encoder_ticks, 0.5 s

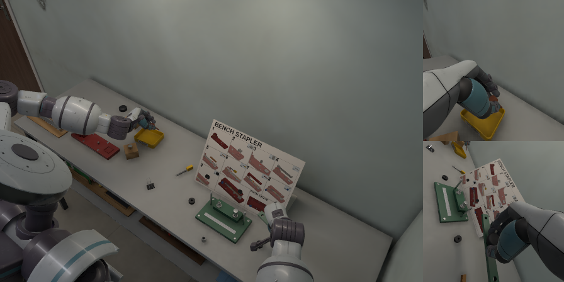R joints 114 95 -84 119 90 -43 -23, 626 -481 189, 27 -13 -95, 73 67 11, 28, tips 22 34 153, 35 82 154, 9 82 154. L joints 126 57 -115 115 23 -69 147, 821 287 115, 57 -27 -78, -56 -81 -13, 10, tips 22 -42 152, 34 -71 154, 9 -74 154. Torso joints 396. Base. Camera -37 -653 1250, 58 40 -71, 58 -82 1
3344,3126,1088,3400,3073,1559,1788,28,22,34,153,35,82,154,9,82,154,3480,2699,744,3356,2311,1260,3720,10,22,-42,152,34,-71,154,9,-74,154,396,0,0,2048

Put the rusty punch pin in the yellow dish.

3375,3127,1066,3402,3074,1552,1789,13,26,64,142,32,66,149,9,67,149,3485,2706,712,3335,2290,1295,3737,0,23,-51,150,33,-68,153,9,-70,152,393,0,0,2048
